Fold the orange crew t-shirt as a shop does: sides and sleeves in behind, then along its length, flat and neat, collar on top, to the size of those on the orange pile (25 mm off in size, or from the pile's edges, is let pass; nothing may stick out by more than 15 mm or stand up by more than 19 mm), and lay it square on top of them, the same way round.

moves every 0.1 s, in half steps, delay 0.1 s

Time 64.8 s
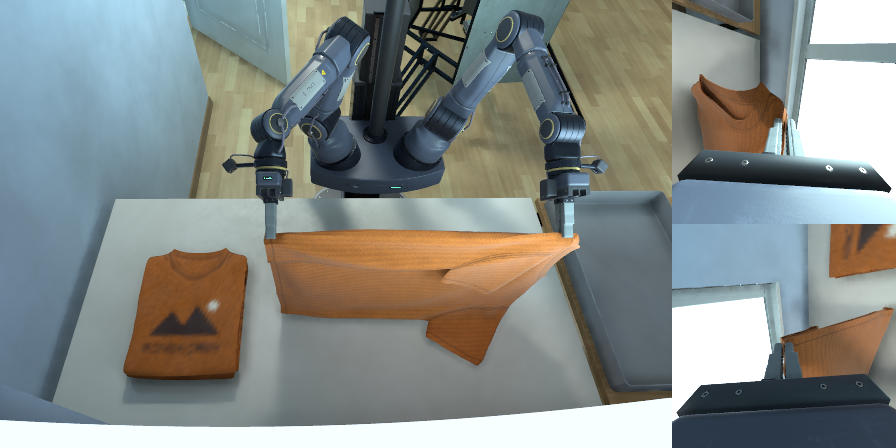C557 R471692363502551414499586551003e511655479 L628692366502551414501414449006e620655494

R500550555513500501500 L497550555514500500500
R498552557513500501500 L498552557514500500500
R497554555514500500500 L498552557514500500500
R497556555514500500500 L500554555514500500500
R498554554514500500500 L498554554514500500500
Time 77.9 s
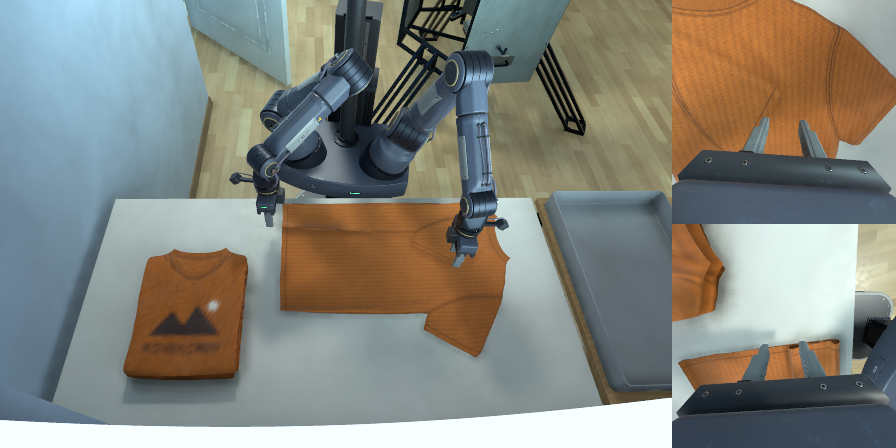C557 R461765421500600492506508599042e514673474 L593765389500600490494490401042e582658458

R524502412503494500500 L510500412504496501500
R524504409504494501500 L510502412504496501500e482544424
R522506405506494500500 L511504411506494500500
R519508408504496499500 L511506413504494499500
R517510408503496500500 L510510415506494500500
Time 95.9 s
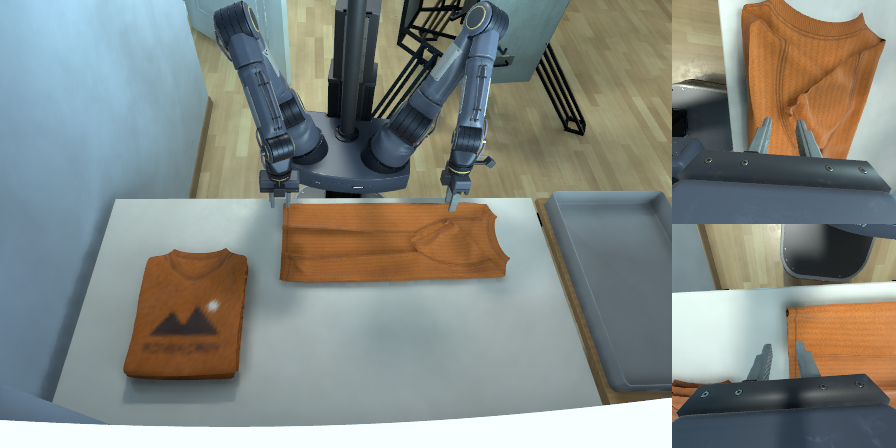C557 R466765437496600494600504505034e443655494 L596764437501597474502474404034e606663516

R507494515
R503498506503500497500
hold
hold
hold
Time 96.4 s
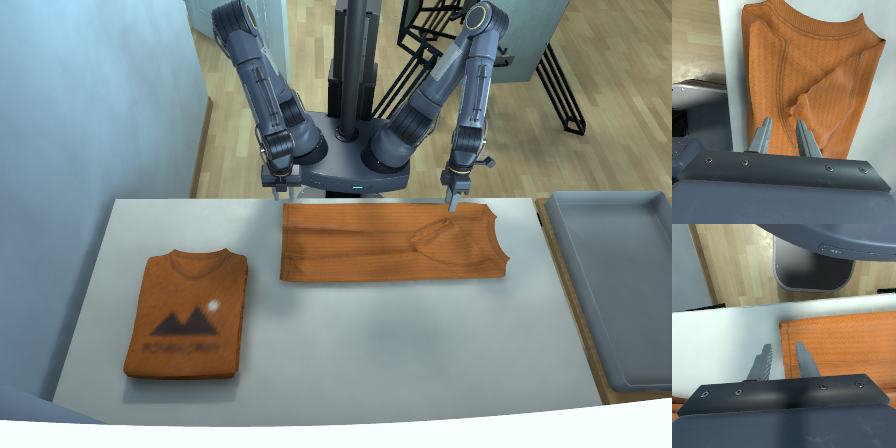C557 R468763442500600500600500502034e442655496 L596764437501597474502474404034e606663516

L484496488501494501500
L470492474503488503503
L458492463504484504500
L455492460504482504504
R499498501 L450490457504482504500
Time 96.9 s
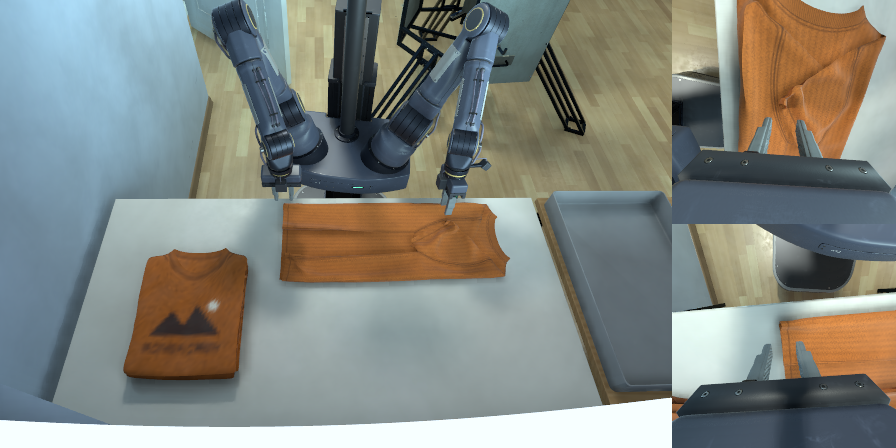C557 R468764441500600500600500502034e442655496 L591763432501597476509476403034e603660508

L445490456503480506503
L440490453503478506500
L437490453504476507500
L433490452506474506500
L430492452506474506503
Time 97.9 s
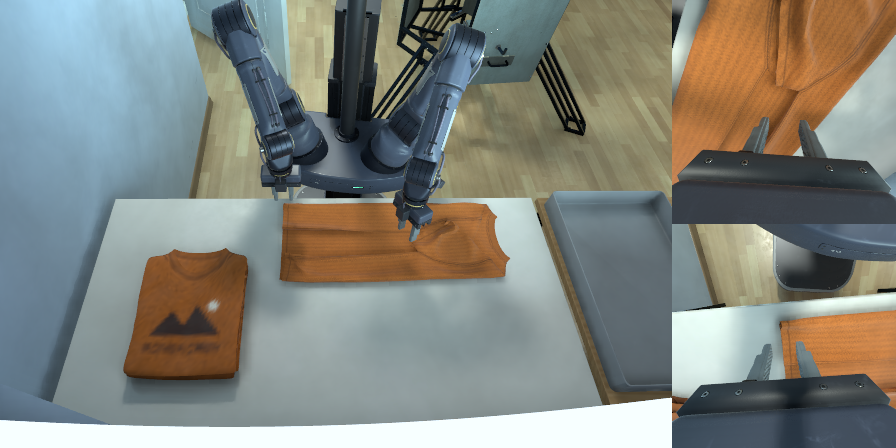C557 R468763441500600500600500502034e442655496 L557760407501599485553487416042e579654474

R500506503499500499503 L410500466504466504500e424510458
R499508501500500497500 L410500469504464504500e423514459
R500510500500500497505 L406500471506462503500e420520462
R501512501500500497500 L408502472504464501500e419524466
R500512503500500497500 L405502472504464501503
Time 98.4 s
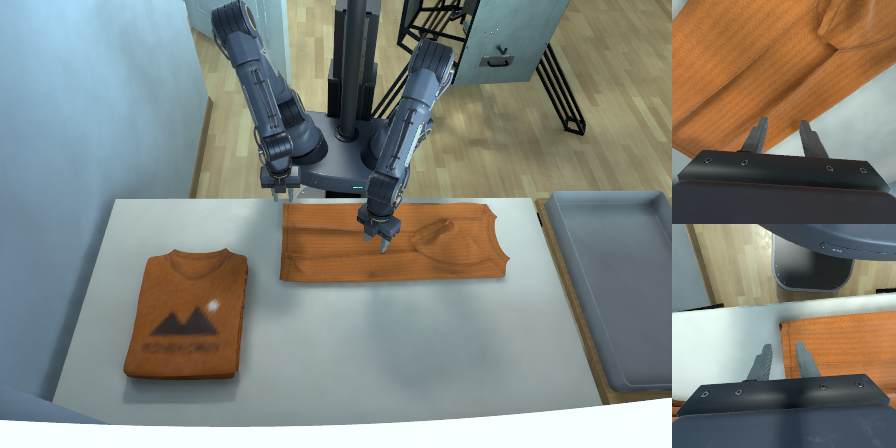C557 R468765441502600500600498502039e442655495 L533760398502600491577492437045e559658463

R500512503500500497500 L405504475503464500500
R501512501500500497503 L406506476504464499504
R501514501500500497500 L406506479503466497500
R501514501499500496500 L412506482501468499500
R500514503500500494500 L416506486501470499500
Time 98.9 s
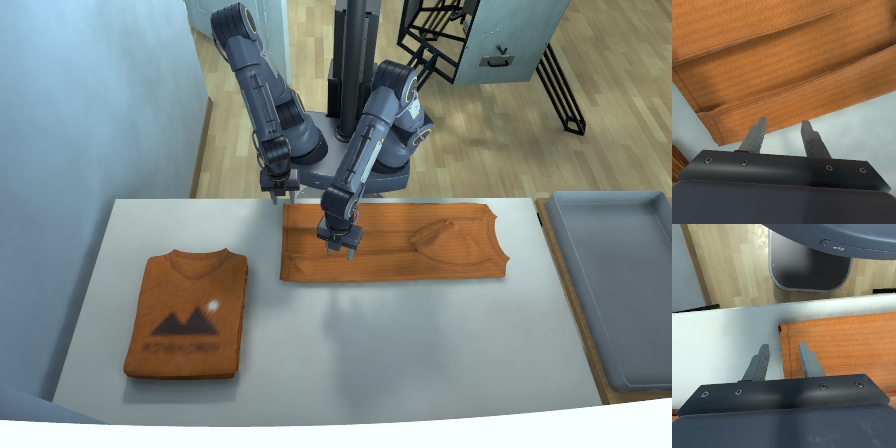C557 R468769441504600500600496502042e442655492 L508761391506600496593493465049e537667455

R501512501500500494504 L419506489501472499500
R501512501 L423508490501476499500
R501512501500500497500 L428512492500480497500
R501514501500500497500 L432520493500482497500
R501512501500500497503 L439530494500486497500
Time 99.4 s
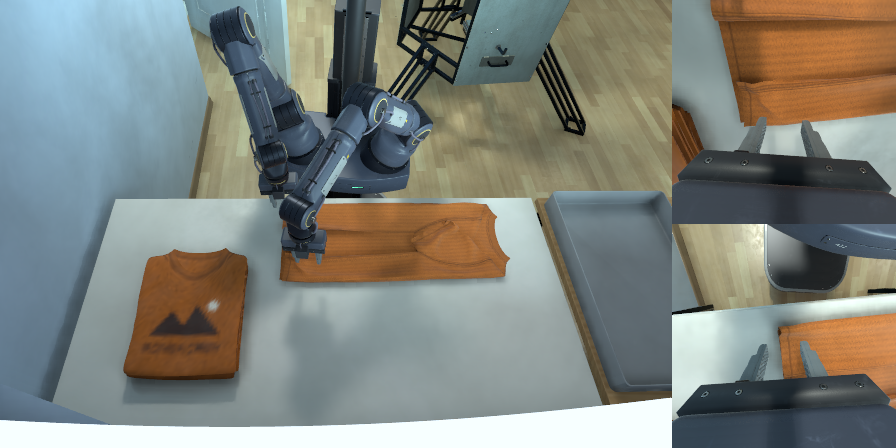C557 R468773441508600500600492502046e442656490 L487764387509600499599491488049e522679450

R501510501500500497500 L445538497500488500500
R501510501500500497500 L449542498500488500500
R504508501 L456540499500490500500
R504506501 L462536499500492500500
R503502503499500499500 L477520500
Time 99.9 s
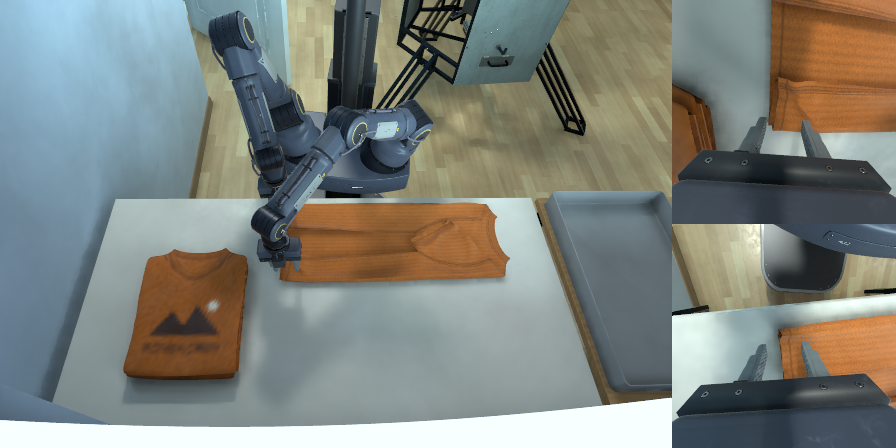C557 R468776441511599500599489502049e441657487 L472773386511599501599489500049e512694446

R501500501
L501498501
hold
hold
hold
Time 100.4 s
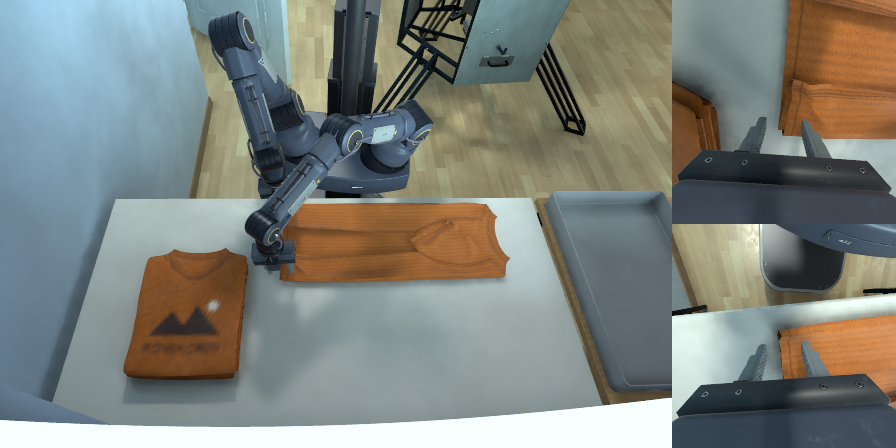C557 R468776441512599500599488502049e441657487 L469776386511599501599489502049e510698445

L504498501
R503498503 L506496500
hold
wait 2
R503512503 L504514501
R503524503 L506528500
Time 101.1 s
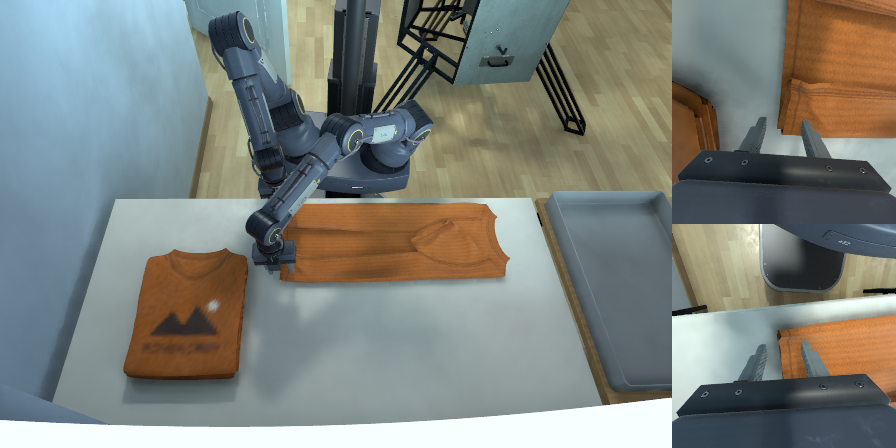C557 R468776441512599500599488502049e441657487 L469776386511599501599489502049e510698445

R501526501 L506530500
R501520501 L501520501
L501510501
R503502503500500500497 L503504503499500499496
R503502503501500499500 L504504501
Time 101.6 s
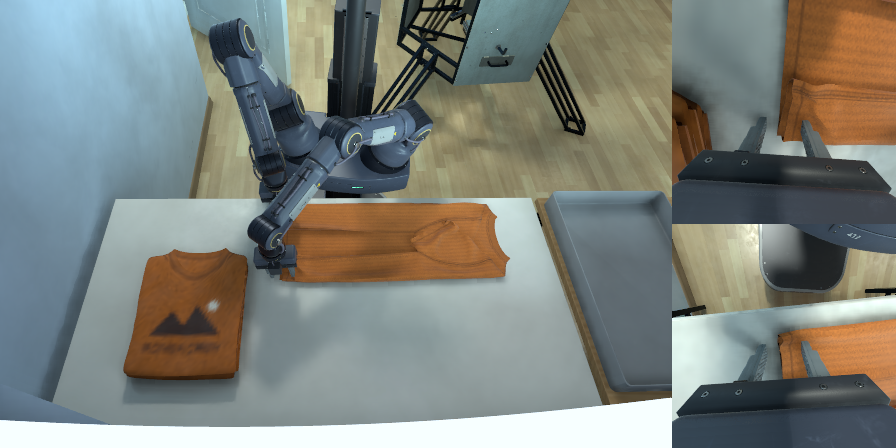C557 R468781442511599500599489502049e442658482 L470781386511599500599489502049e509700444

R506502503 L506504503500500497492
R509502503500500497500 L509504503501500496500
R510502501500500494491 L511502503501500496495
R511502503 L513504501500500494500
R511502503500500494494 L513502501500500494495
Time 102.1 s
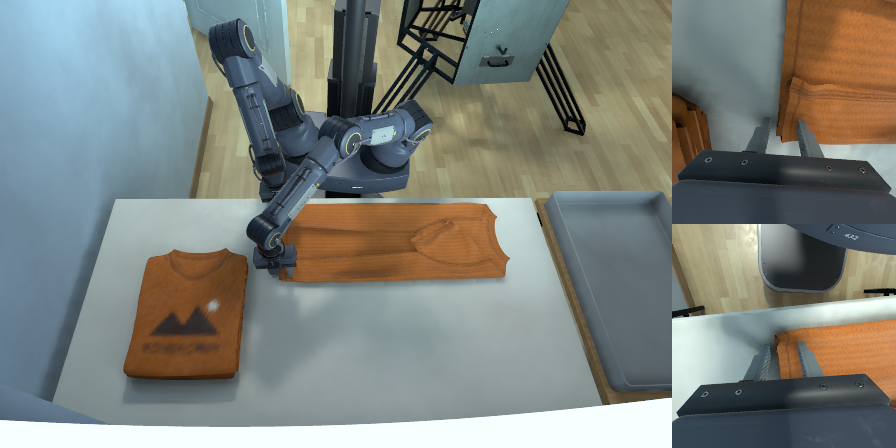C557 R469781442513599500599487502038e442658481 L470781386512599500599488502037e509700444

R513502501500500494500 L516502501501498493500
R510502501500500494495 L513502501501498493495
R510502501501500493500 L513504501500500492500
R510502501500500492495 L511502503500500492495
R511502503500500492500 L513504501500500492500
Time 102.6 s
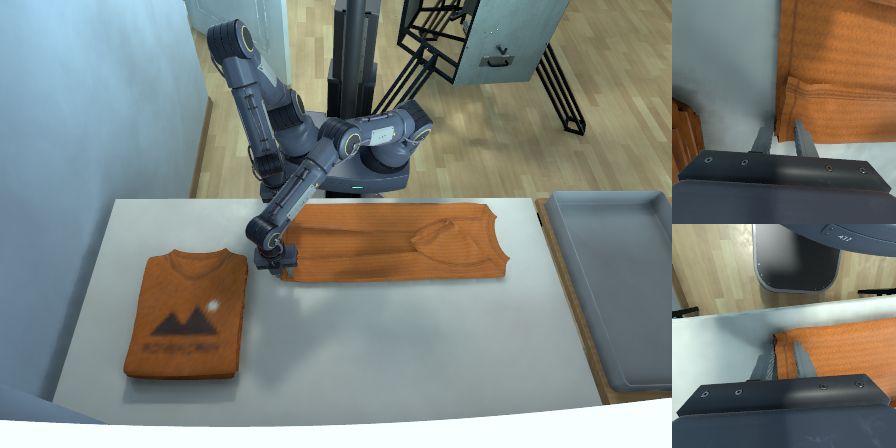C557 R470781442516599501599484502028e441659481 L471781386517599501599483502028e508701444

R510502501500500492495 L513502501500500492495
R510502501500500489500 L513504501500500489500
R510502501498500487495 L510502501500500489495
R513502501500500486500 L510504501500500486500
R510502501501500484493 L513502501501500484493
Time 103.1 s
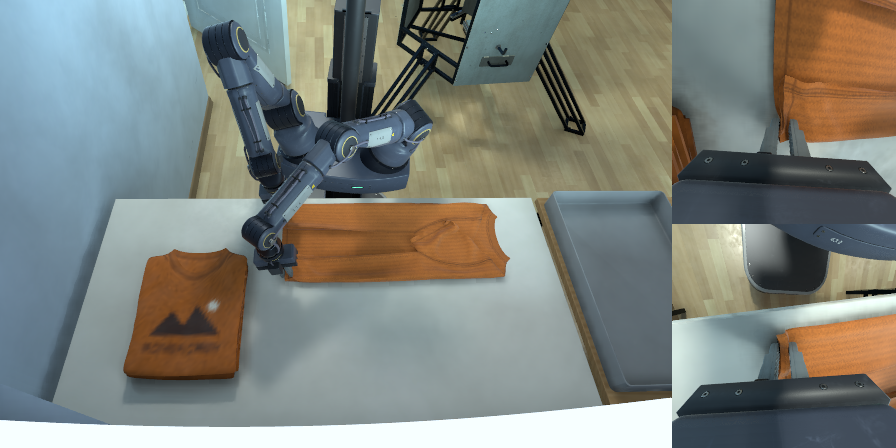C557 R472781442524597500597476502014e438660482 L473781386524597500597476502014e507704444

R510502501500500489493 L513502501500500489493
R508500500 L510500501
hold
hold
R504500501
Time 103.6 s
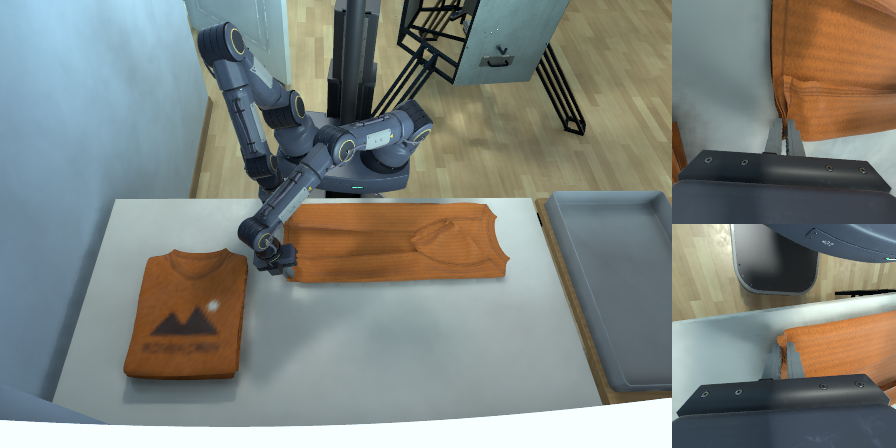C557 R473781442531595501595469502008e435661482 L475781386531595500595469502005e506707444

hold
hold
R510486501501500501500 L509486503501500501500
R516470501500500503500 L514470503500500503500
R521456501499500504500 L521456501500500506495
R526452502499500507500 L524452504500500506500
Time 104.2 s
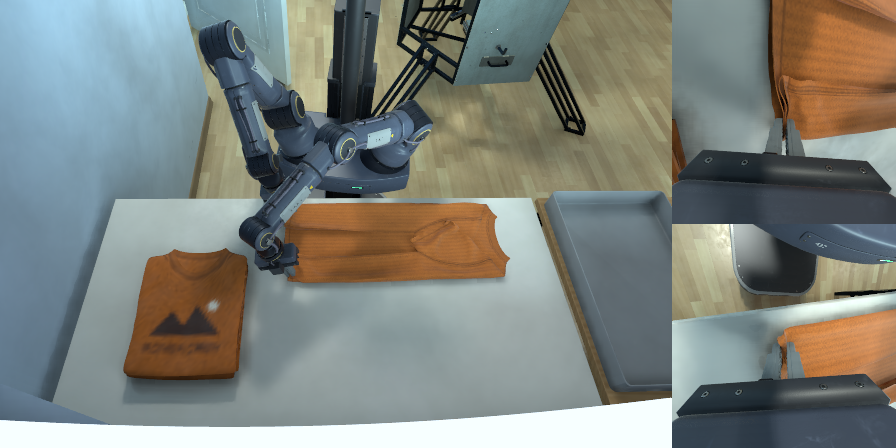C557 R475778442530595501595470502007e436660484 L476779386530595501595470502005e507704445

R531450502500500508500 L530448504499500507500
R537448502500500508500 L534446502499500507500e524444518
R540448502500500508500 L541444501500500508500e530444515
R544448501500500508500 L545446502502500510500e537444513
R551448502499500510500 L551446502500500511500
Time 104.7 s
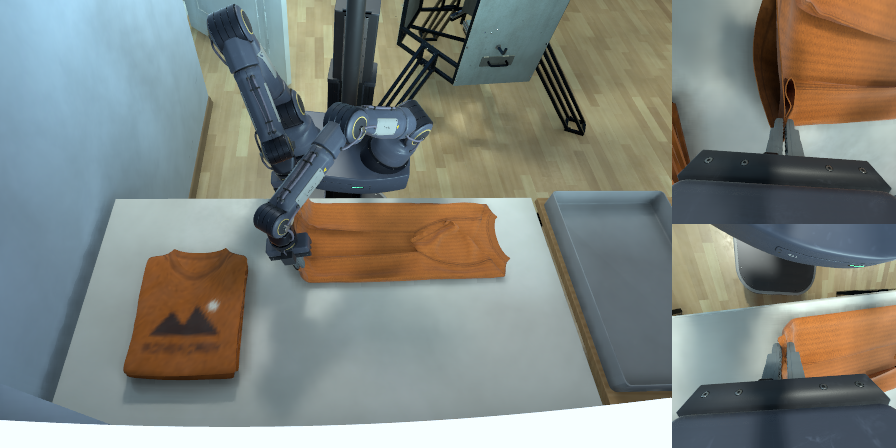C557 R483765442523597500597477502007e440656492 L484765386524597500597476502003e513690449

R555446503500500511500 L554446502500500511500
R558446503500500511500 L558444503500500511500
R557448502500500511500 L559446502499500510500
R557448502499500510500 L558446503499500510500
R557448502500500508500 L555448503499500510500
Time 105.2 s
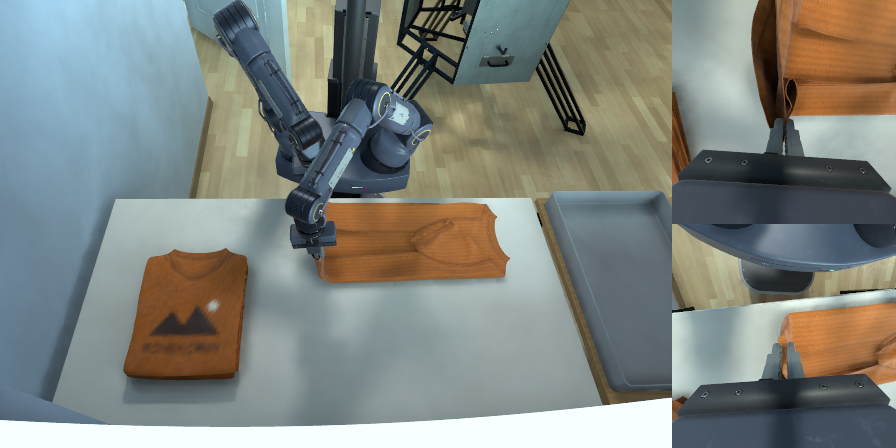C557 R496752442514599500599486502007e444655494 L498752386514599500599486502003e526674453

R558450503500500508500 L557448502502498510500
R555452503500498508500 L555450500500500508500
R551456502500498508500 L551454502500500508500
R551456502500500508500 L550456503500500508500
R547462503 L547460503500500506500
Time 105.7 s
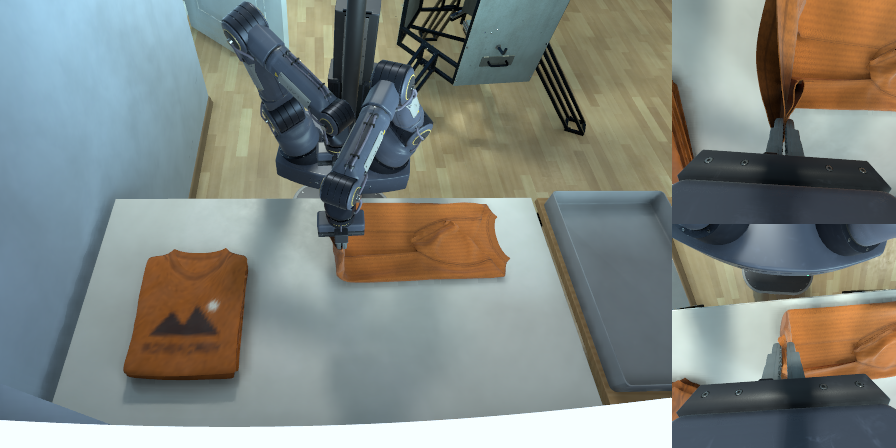C557 R511739442506600500600494502007e450654490 L512739386506600500600494502003e540665457

R544464503500500506500 L542462502500500506500
R535470504500500506500 L537468502500500506500
R531474502500500506500 L533474501
R518484501 L520484502500500503500
hold
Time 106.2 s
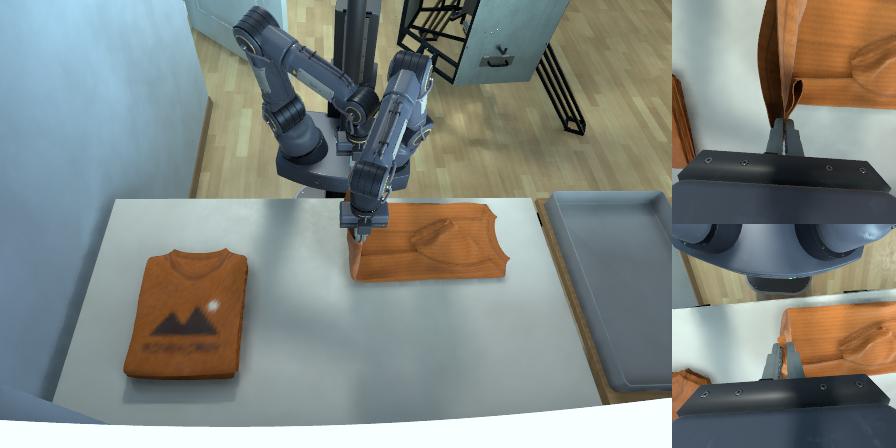C557 R521730443500600500600500502007e457654485 L523730387501600500600499502003e549661459

hold
hold
hold
hold
R499500504 L497500503
hold
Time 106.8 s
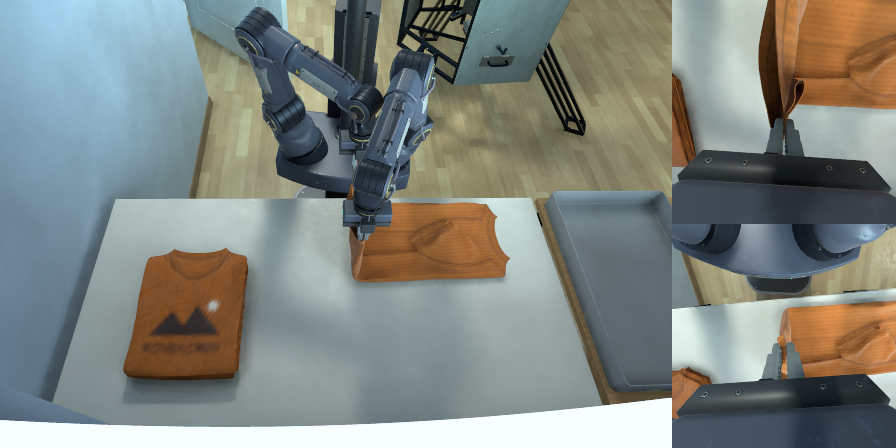C557 R522730443500600500600500502007e458654485 L523729387500600500600500502003e550660460

hold
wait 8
B500501500
B499507500
B497519500
B495533500
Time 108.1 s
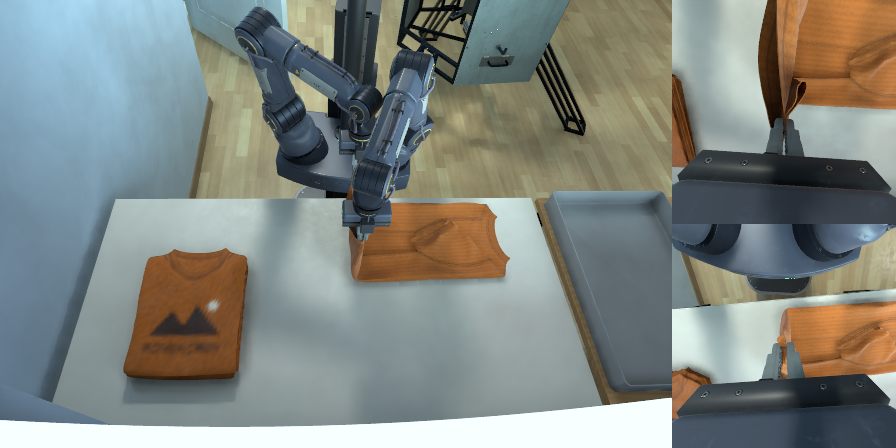C557 R522730443500600500600500502007e459654485 L523729387500600500600500502003e550660460

R507498501 B493545500
B492555500
B491561500
B491563500
B491561500
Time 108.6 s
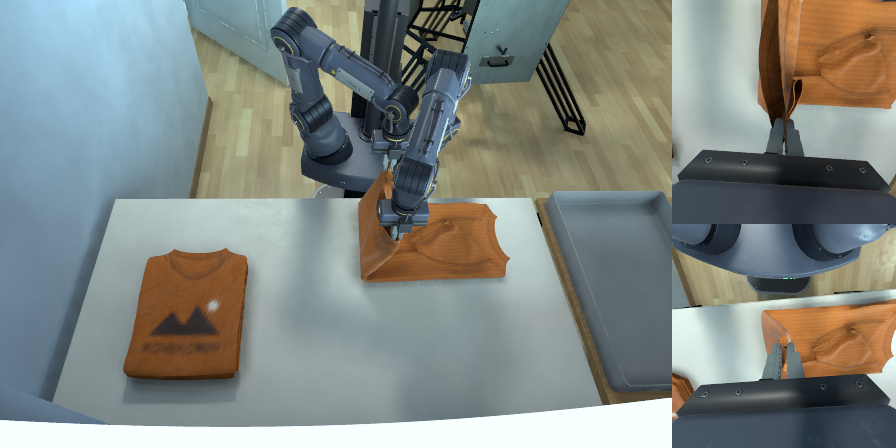C557 R547730443500600500600500502007e483654486 L548729387500600500600500502003e575660461

B492556500
B493548500
B494537501
B496523501
B499509500
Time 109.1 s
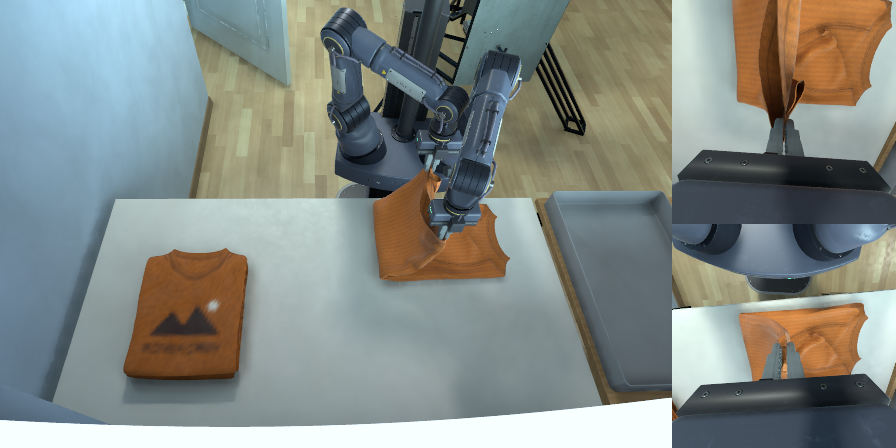C557 R575730444500600500600500502007e511654486 L576730388500600500600500502003e602660461

hold
hold
hold
L503498503
hold
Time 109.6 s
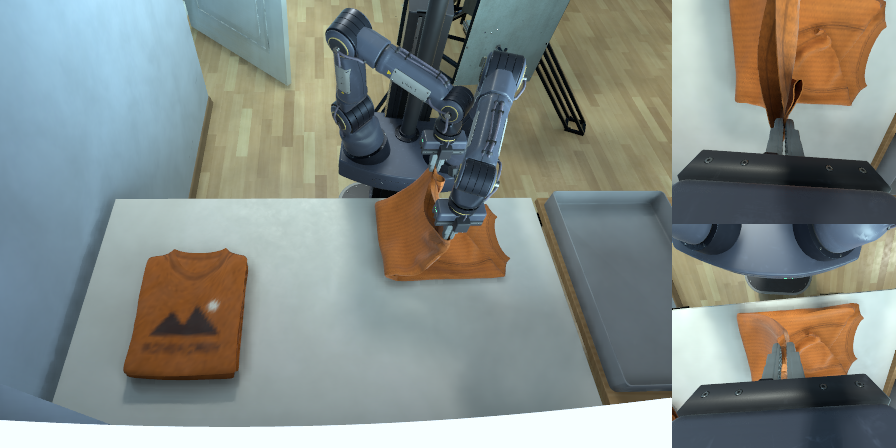C557 R576730444500600500600500502007e513654486 L578729388500600500600500502003e604660461

R499500501
hold
R499498501
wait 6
Le508500494
Le524502487
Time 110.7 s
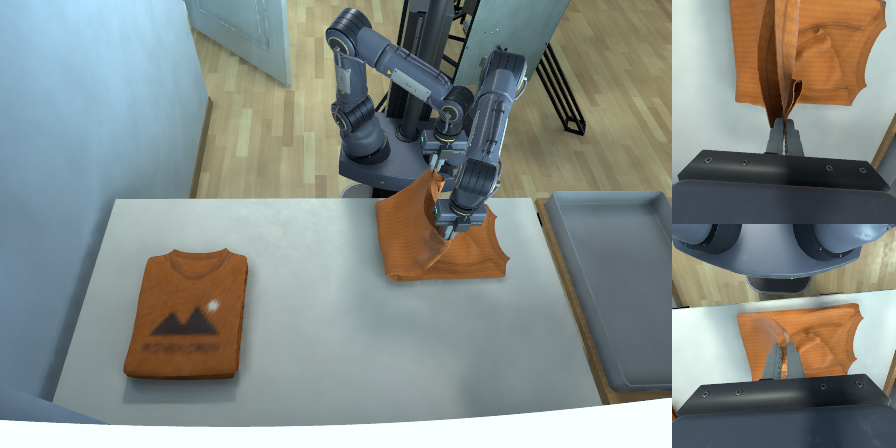C557 R576730444500600500600500502007e513654486 L578730388500600500600500502003e604660461

Le535502484
Le536502482
Le535504481
Le532506481
Le532508481
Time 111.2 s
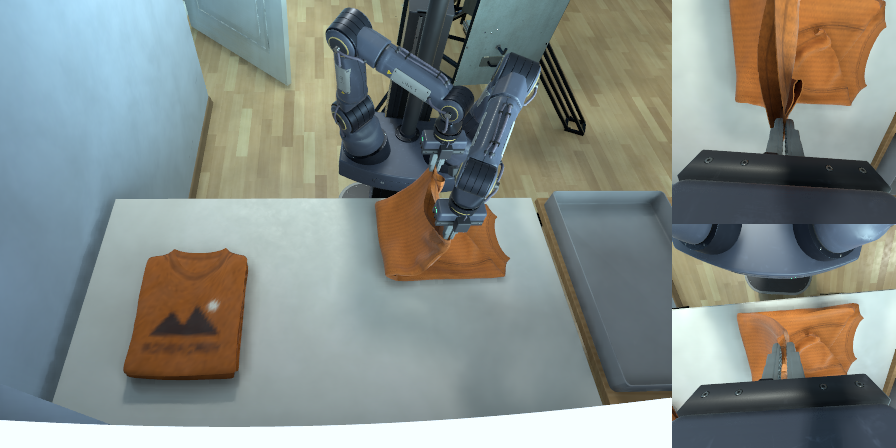C557 R576730444500600500600500502007e513654486 L578730388500600500600500502003e612661458

Le532508481
R509496503 L509496503
R523492502499500504500 L520492502499500504500
R535490504499500507500 L533488504499500507500
R541490503499500507500 L541488503500500508500
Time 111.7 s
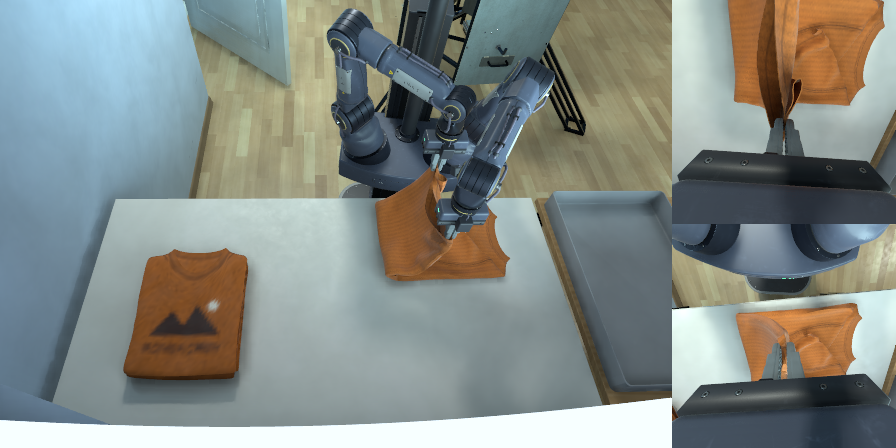C557 R578729444499600500600501502007e514654486 L580729388499600500600501502003e620662456

R542492502500500506500 L544492503500500508500
R545494505500500508500 L545492502500500508500
R547496503500500508500 L547494503500500508500
R547500503499500510500 L547498503500500508500
R545508502499500510500 L545506502499500510500
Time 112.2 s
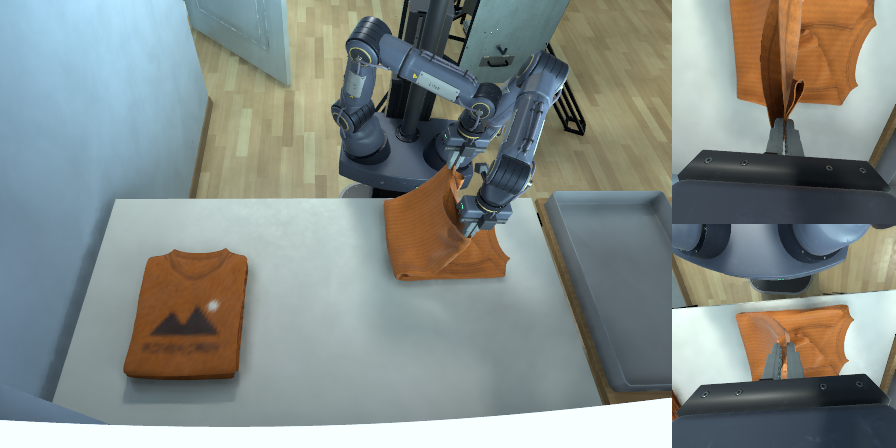C557 R590727445492600500600508502007e526656480 L591727389492600500600508502003e628660460

R545518502500498511500 L544518503499500513500
R544532503500500511500 L544532503499500513500
R544546503499500513500 L544544503500500511500
R540554502499500513500 L542552502500500511500
R540558502500500511500 L540556502500500514500
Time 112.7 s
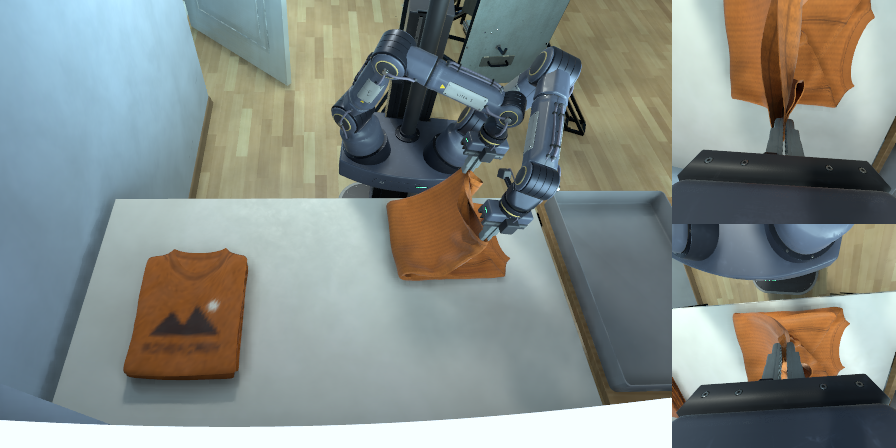C557 R602734445481598500598519502007e542661475 L603733389482598500598518502003e636659463

R538556503500500511500 L538556503500500514500
R535554504499500513500 L535552504499500513500
R534550502499500513500 L534550502499498513500
R531550502499500513500 L531550502499500513500
R530552504499500513500 L528552502499500513500
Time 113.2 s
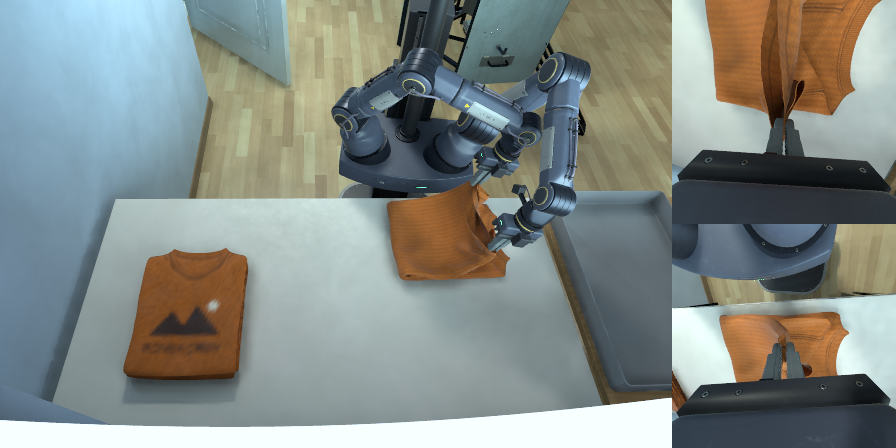C557 R612748445470595500595530502007e559670471 L613748389470595500595530502003e642662461

R527552504499500513500 L527550501499500513500
R526550502500500511500 L526550502499500513500
R524548501499500510500 L526548502500500511500
R521546501499498510500 L523544502500500511500
R520544502499498510500 L520542502500500511500
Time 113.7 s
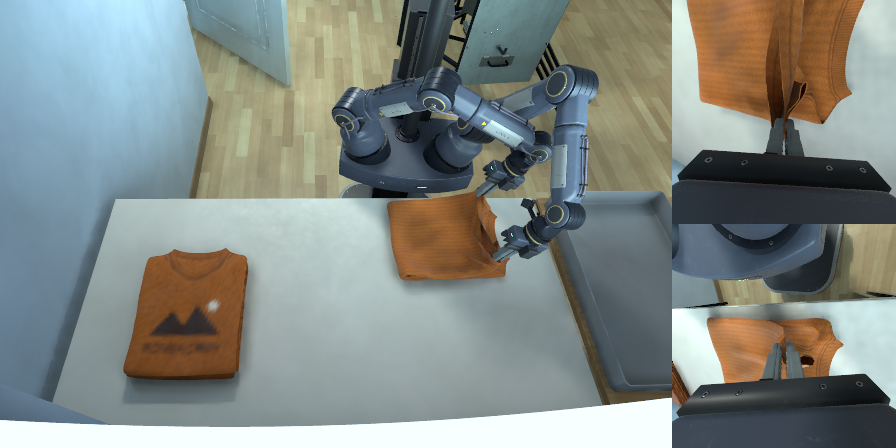C557 R620762445459591499591541502007e573682470 L621762389459591499591541502003e647666456

R517542502500500508500 L518542504499500510500
R516538504500500508500 L514538503500500508500
R513534504499500507500 L513534504500500508500
R513532501499500507500 L513530501499500507500
R507522501 L509520503
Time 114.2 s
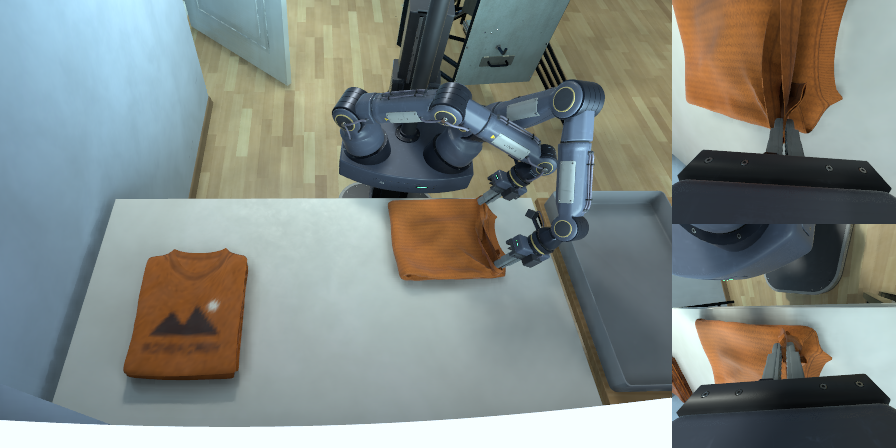C557 R624773446452588499588548502007e583693470 L626773390452587500587548502003e652672451

hold
hold
hold
L499498501
hold
R499500501500500503500 L499498501500500508500
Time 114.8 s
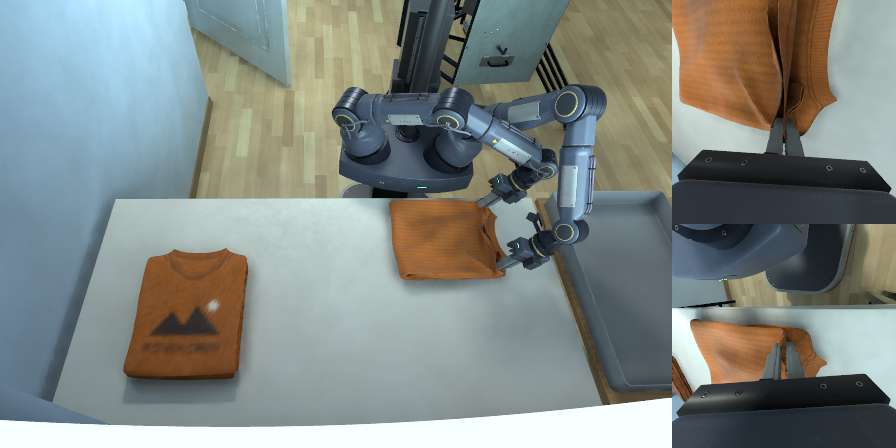C557 R625776445450587499587550502007e585697470 L627775390450587499587550501003e654673450

R501500501500500511500 L500500500500500523500
R501500501499500516500 L501502499499500533500
R500500503499500516500 L500500500499500535500
R499498501499500516500 L499498501499500535500
R497500500500500517500 L497498503499498535500e551546493
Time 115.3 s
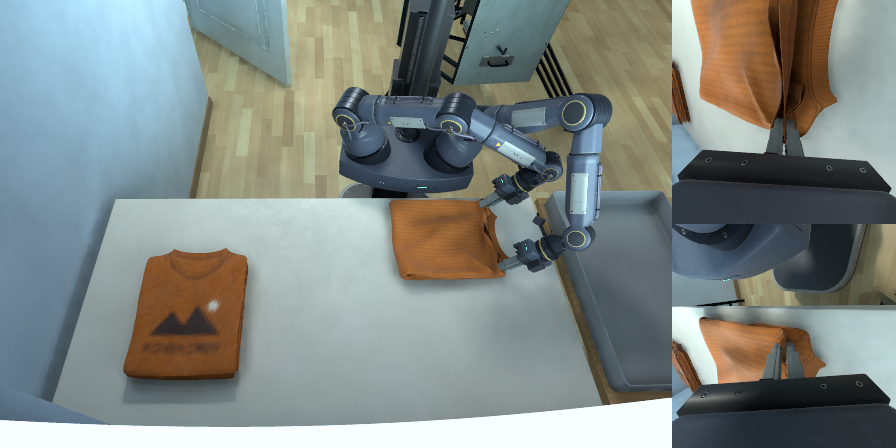C557 R626776445443582499582557502007e589703471 L627776389434575499575566501003e660679448

R499498501500500514515 L499496501499498530519
R499494504 L501490501
R501490504500500500521 L503488503500500503525
R506490503499500496500 L507490501500500497500e510502507
R516494501500500492500 L517494502500500492500e513500512
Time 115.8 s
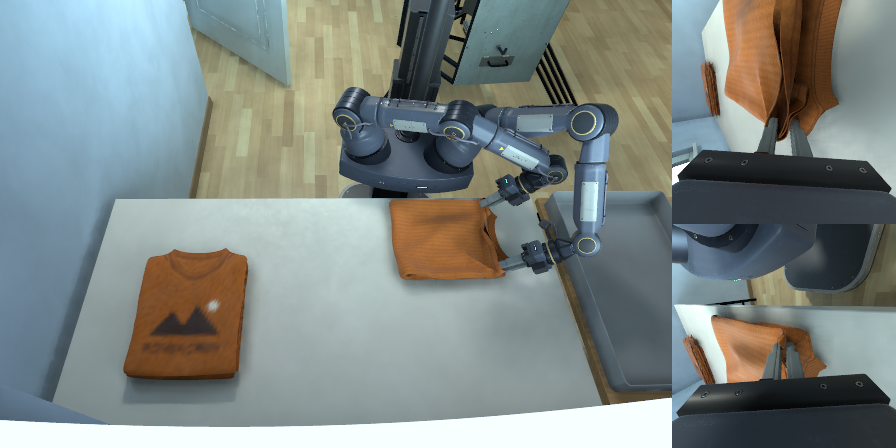C557 R626775445436577499577564502009e593709473 L628775389421562498562579502025e667685448

R526496502500500483500 L526496502500500483500e504490513
R533496504501500476500 L533494504499500475500
R537492502499500469500 L537492502501500470500
R537486502499500466500 L540484502501500467500
R537472502501500465500 L535474501499500466500
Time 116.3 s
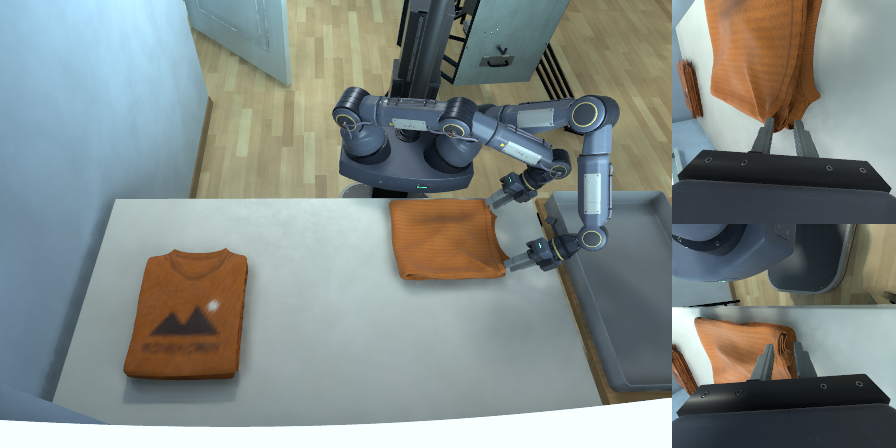C557 R633774446449586499586551502028e591706472 L635774390432574498573568502028e667681451

R527458504501500465506 L526458502501500465506
R514444503501500465500 L514444503501500465500
R504448501501500473500 L504448501501500473500
R500470500 L500472503500500486500
R500494503500500497500
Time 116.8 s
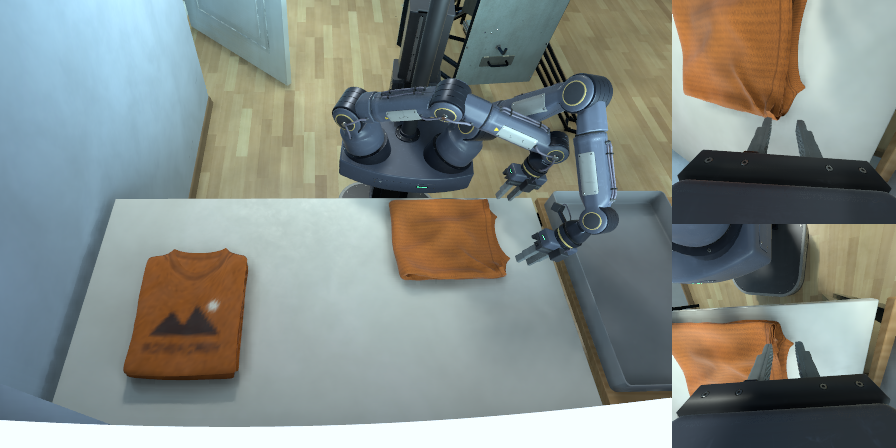C557 R639763446476597499597524502034e581689471 L641763389456590499590544502034e658670457

Re498504493
hold
hold
R499498501
hold
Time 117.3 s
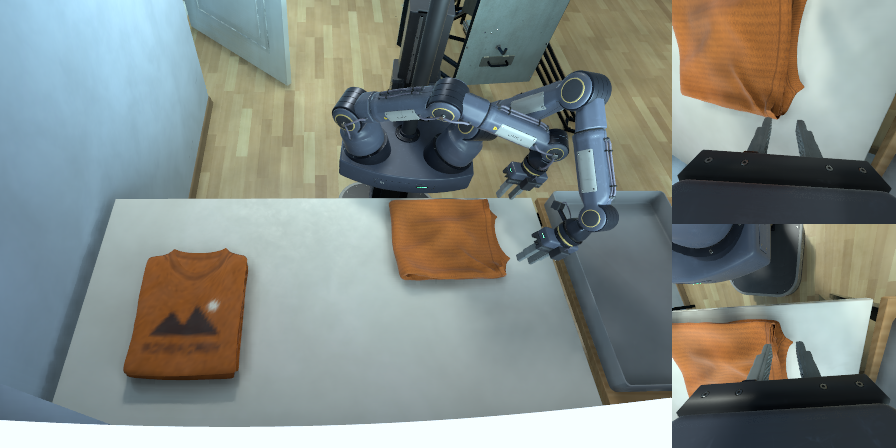C557 R640763446477597499597523502034e580689470 L641762390458591499591542502034e658670458

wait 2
B500497501
B500487505
B500474512
B501461517
B501449522
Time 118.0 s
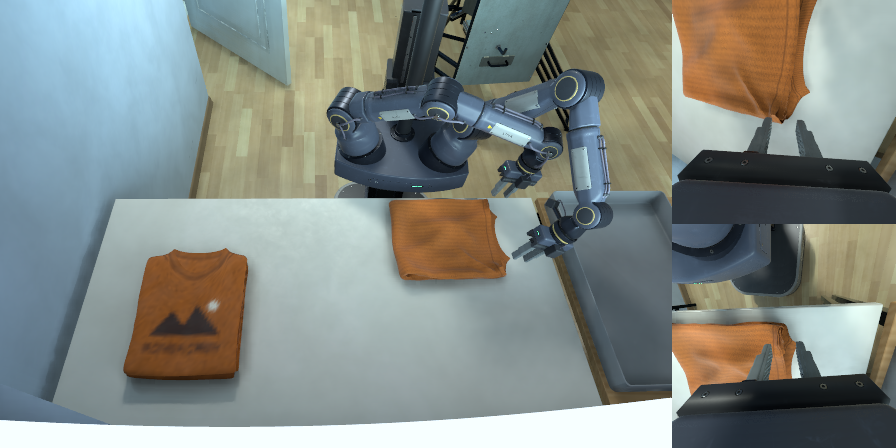C557 R634763448477597499597523504034e575689470 L637763392458591498590542504034e653670460

B501442525
B501436528
B502437527
B502439527
B501445524
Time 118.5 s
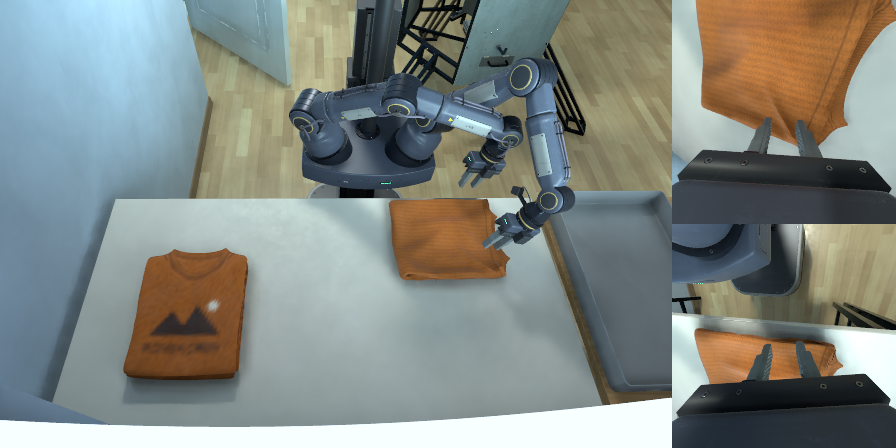C557 R609762456478597497596523513034e549689473 L617762401458591494590542513034e628670469

B501453521
B500465515
B500478510
B500491504
L501498501
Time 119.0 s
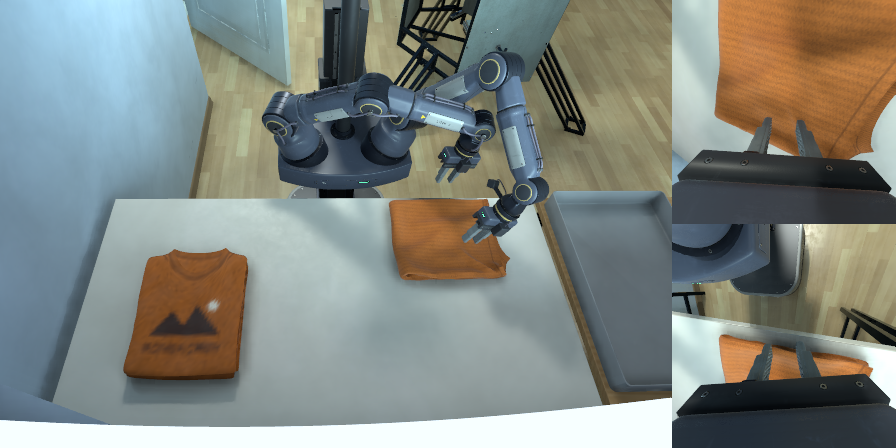C557 R593762460478597495596522519034e531689473 L604762405459591491589542518034e610670475

hold
hold
hold
hold
hold
